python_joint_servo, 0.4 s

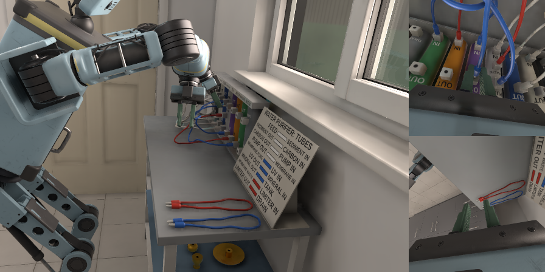R joints 141 11 -112 96 -69 102 3, 450 -108 180, -12 -50 -86, 97 -26 1, 28. L joints 136 34 -109 99 -108 66 -110, 632 166 175, 52 0 -86, 0 100 0, 13. Torso joints 367. Base. Camera 269 -1127 524, 22 91 -35, 97 -21 8
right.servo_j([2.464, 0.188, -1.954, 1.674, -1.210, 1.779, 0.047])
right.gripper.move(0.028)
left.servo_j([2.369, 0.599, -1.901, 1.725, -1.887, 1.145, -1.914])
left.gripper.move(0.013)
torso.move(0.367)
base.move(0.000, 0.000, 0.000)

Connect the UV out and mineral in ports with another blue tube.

right.servo_j([2.462, 0.189, -1.956, 1.667, -1.208, 1.779, 0.048])
left.servo_j([2.351, 0.567, -1.890, 1.628, -1.862, 1.124, -1.988])
left.gripper.move(0.000)
